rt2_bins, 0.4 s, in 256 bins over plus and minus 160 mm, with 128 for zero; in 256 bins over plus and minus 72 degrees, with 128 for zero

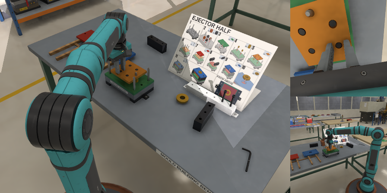R 392 419 111, 1 0 -100, -97 -26 -1, 22. Base. Camera 25 -404 793, 38 62 -69, 86 -51 1

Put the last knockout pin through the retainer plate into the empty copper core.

0 129 128 146 128 126 128 111 128 128 128
